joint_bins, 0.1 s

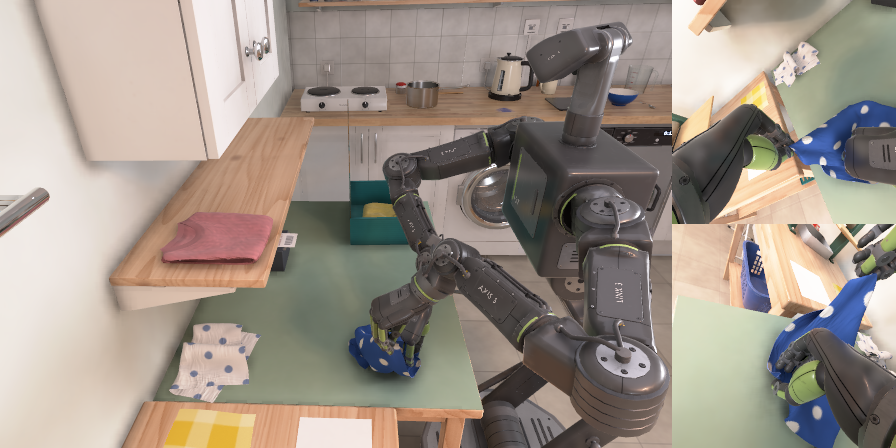R joints 75 4 -112 102 32 -52 68, 342 150 835, 1 1 -100, 58 82 1, 17, tips 15 28 124, 21 59 125, 4 62 125, -13 59 122, -27 60 109. L joints 76 71 -84 137 47 -75 72, 402 239 984, 0 0 -100, -100 -1 0, 0, tips 15 -42 124, 22 -53 126, 5 -44 124, -12 -47 122, -28 -49 110. Torso joints 460. Base. Camera 463 883 1625, 5 -86 -51, -100 -4 -3

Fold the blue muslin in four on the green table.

128 128 128 128 128 128 128 26 128 129 128 128 126 128 128 127 128 128 127 128 128 127 128 128 128 128 128 128 128 128 0 128 128 128 128 128 128 128 128 128 128 128 128 128 128 128 128 128 128 128
